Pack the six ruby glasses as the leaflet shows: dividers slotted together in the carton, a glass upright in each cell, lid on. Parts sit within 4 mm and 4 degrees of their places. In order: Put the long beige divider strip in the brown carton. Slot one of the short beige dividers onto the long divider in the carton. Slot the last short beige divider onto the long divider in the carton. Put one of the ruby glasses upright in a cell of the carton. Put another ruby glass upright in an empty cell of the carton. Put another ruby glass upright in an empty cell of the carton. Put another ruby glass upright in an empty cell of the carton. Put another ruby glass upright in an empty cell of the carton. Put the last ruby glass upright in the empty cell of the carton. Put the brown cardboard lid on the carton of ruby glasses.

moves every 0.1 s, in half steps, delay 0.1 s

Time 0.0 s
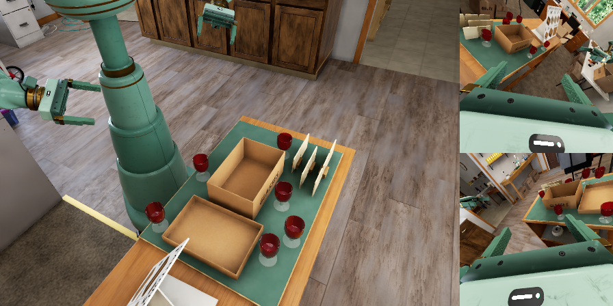C544 R403619424595529514506526404110e311554453 L483613512491539408405469496110e433562597

hold
B502499500
B506498499
B511495498
B517493497
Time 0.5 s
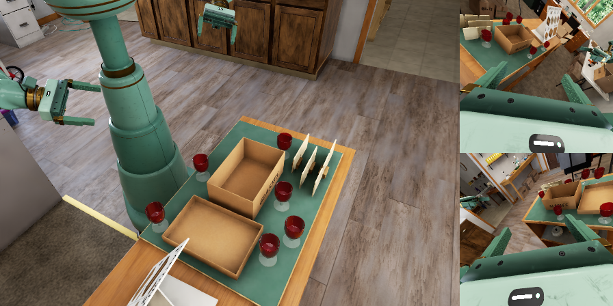C544 R403618423595529513506526404110e312554452 L484613510491539408405469497110e434562596

B523491496
B527489495
B530487494
B533486494
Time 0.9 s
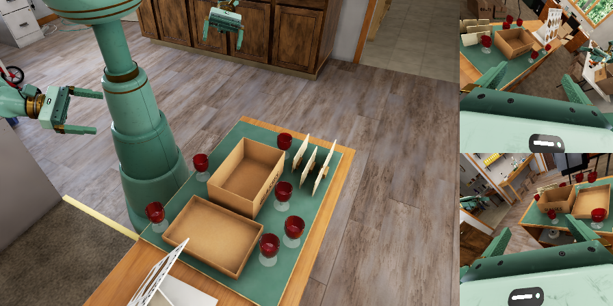C544 R408619413595529512504526403110e316554444 L490613499489539408405469498110e440562587

B535485494
B535485493
B535485493
B534486494
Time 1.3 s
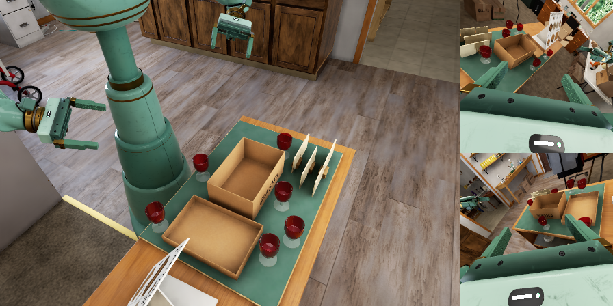C544 R414619398595529510503526403110e323554431 L498613483488539409405469500110e449562572

B531487495
B527489495
B523491496
B518492497
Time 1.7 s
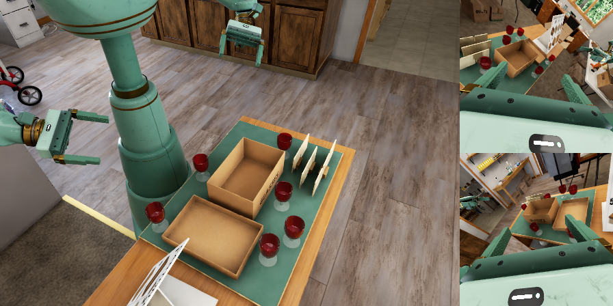C544 R419619385595529509501526403110e329554420 L504613469486539409405469501110e457562558

B512495498
B506498498
hold
hold
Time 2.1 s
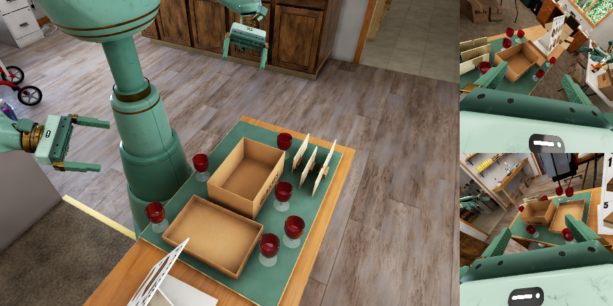C544 R421619381595529508500526403110e331554415 L506613464485539409405469502110e461562552

hold
hold
hold
hold
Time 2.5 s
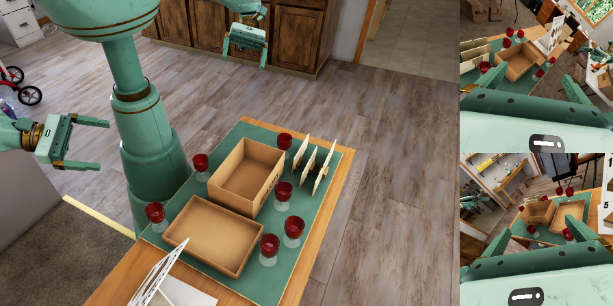C544 R421619381595529508500526403110e331554415 L506613464486539409405469502110e461562552

L502504500501502494500
L506510499504504486500
L513516494508506477500e511500496
L518522491511508467500e515500494
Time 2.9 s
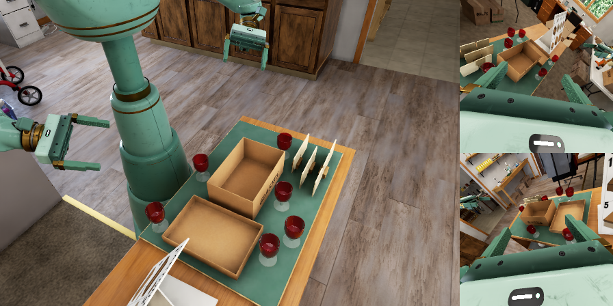C544 R421619381595529508500526403110e331554415 L507615464487541410403476503110e461562552

L526528492512512459500e517500493
L531530493514516450500e520502489
L540532492517520440500e522500487
L548532489521524430500e526500486
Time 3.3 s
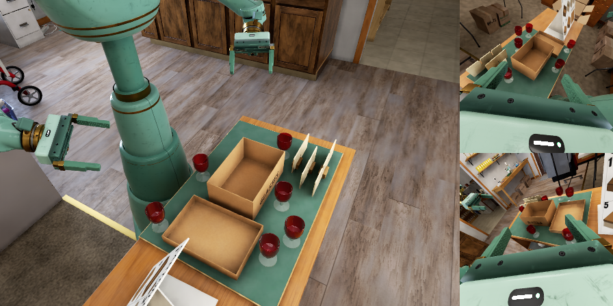C544 R421619381595529508500526403110e331554415 L513621462493553415401509513110e465562550

L556530490524528423500e529498484
L566524490527534415500e531498482
L575514487529540405500e533496481
L581502484532546400500e535496481
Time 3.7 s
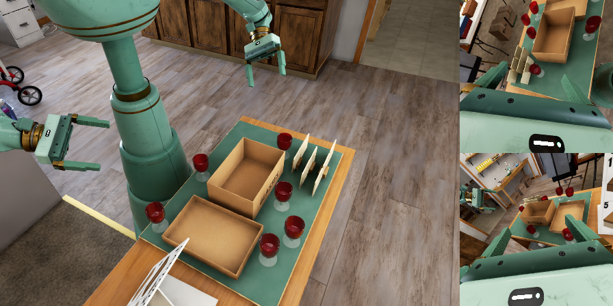C544 R421619381595529508500526403110e331554415 L526627459511566425429558541110e471562546

L588488481535552392500e538494479
L589474475538556386500e538492477
L588458467540560381500
L581444458543564377500
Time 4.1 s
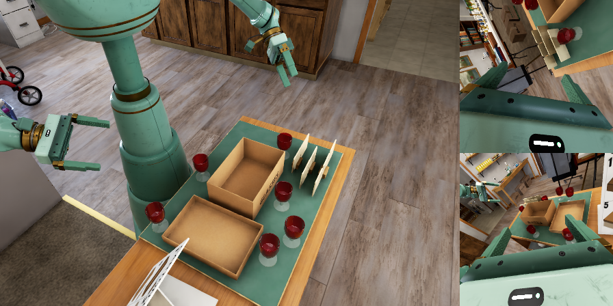C544 R421619381595529508500526403110e331554415 L545624454537563432512569571110e480560541

L570430450546566373500
L557420442548566370500
L540416437549568368500
L518416432549568366500
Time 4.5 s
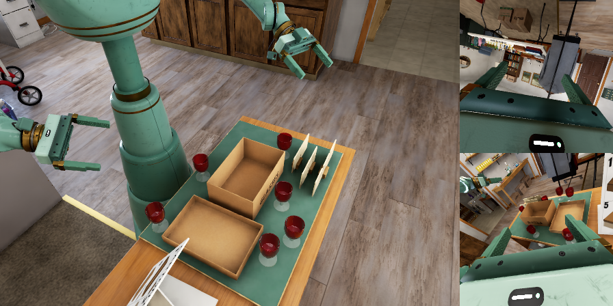C544 R421619381595529508500526403110e331554415 L559608442553542426583494556110e489557536

L500420433547568366500
L482432434545568367500
L466448442542568371500e539474482
L457468453539566376500
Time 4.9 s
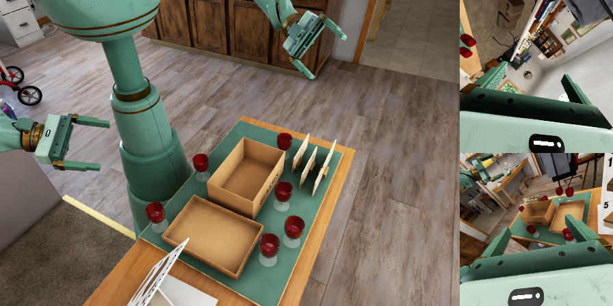C544 R421619381595529508500526403110e331554415 L558593427540520410544410500110e496553531

L453486466537566380500
L448504480533566388500
L452520495532566396500
L458534508529564405500
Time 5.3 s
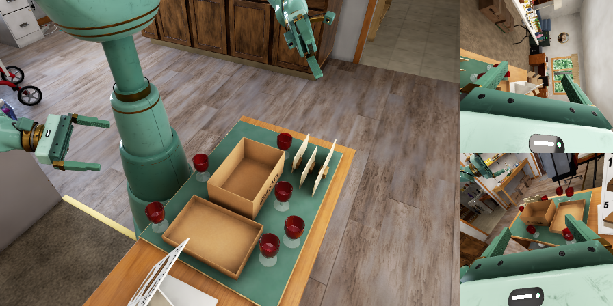C544 R421619381595529508500526403110e331554415 L547591421509522403452415476110e503548527

L465542519527562417500
L473544530525558427500
L482544538524556435500
L488542541521550444500e515484492
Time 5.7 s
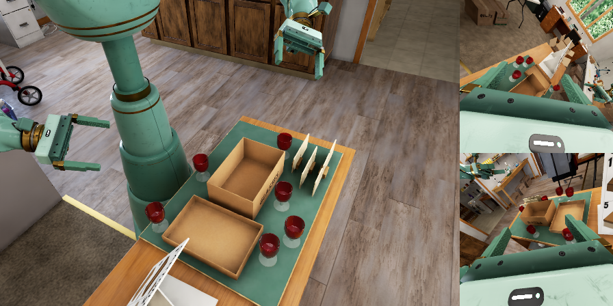C544 R421619381595529508500526403110e331554415 L540600426485542411407464499110e509542525

L494538542519544456500e511488494
L498532540515538466500e511488494
L501524533512532472500e511488494
L500518526511524479500e507490495
